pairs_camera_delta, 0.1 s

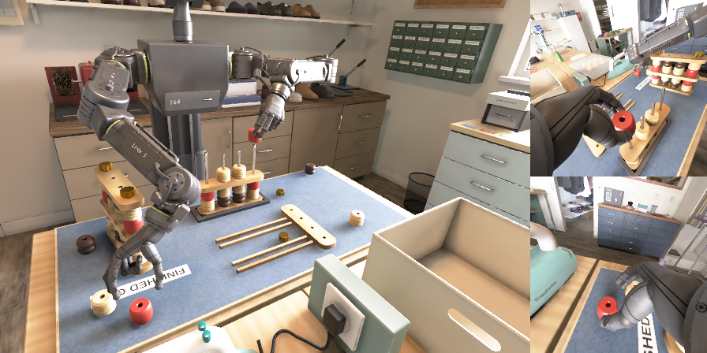R -233 205 564, 12 99 -2, -94 11 -32, 57, tips 13 4 104, 20 74 105, 5 74 105, -8 34 55, -18 33 50. L -26 -130 882, -51 79 34, -11 -45 88, 30, tips 12 -17 104, 20 -60 106, 5 -60 105, -8 -36 47, -18 -35 42. Base. Camera 526, 5 -89 -45

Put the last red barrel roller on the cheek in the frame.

R: position x=+0 y=+0 z=+0 grip=+1 thumb thumb_x=+0 thumb_y=+0 thumb_z=+0 index index_x=+0 index_y=+0 index_z=+0 middle middle_x=+0 middle_y=+0 middle_z=+0 ring ring_x=+0 ring_y=+0 ring_z=-1 little little_x=+0 little_y=+0 little_z=-1 | L: position x=+0 y=+1 z=+0 rotation rx=+0.0 ry=-0.1 rz=-0.1 grip=-15 thumb thumb_x=+4 thumb_y=-31 thumb_z=-11 index index_x=-2 index_y=+18 index_z=-6 middle middle_x=+0 middle_y=+15 middle_z=-5 ring ring_x=+0 ring_y=+0 ring_z=+0 little little_x=+1 little_y=+1 little_z=+1 | base forward=+0 left=+0 turn_left=+0.0
